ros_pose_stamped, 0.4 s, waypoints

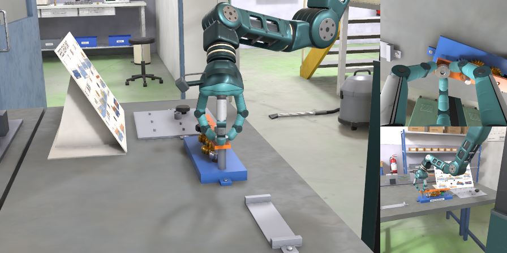R 546 98 96, 1 -1 -100, -46 -89 1, 27, tips 0 -23 151, 18 10 151, -19 11 151. Camera 1050 1047 429, -40 -87 -28, -91 42 -2
pose: {position: {x: 0.5458, y: 0.0979, z: 0.0964}, orientation: {x: 0.971, y: -0.237, z: 0.005, w: 0.004}}
gripper: {position: 0.0272}
thumb: {thumb_x: 0.0000, thumb_y: -0.0231, thumb_z: 0.1509}
index: {index_x: 0.0177, index_y: 0.0102, index_z: 0.1511}
middle: {middle_x: -0.0193, middle_y: 0.0111, middle_z: 0.1510}

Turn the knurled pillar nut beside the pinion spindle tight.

pose: {position: {x: 0.5463, y: 0.0988, z: 0.0959}, orientation: {x: 0.991, y: 0.135, z: 0.004, w: 0.002}}
gripper: {position: 0.0310}
thumb: {thumb_x: 0.0000, thumb_y: -0.0237, thumb_z: 0.1518}
index: {index_x: 0.0206, index_y: 0.0118, index_z: 0.1521}
middle: {middle_x: -0.0202, middle_y: 0.0121, middle_z: 0.1519}
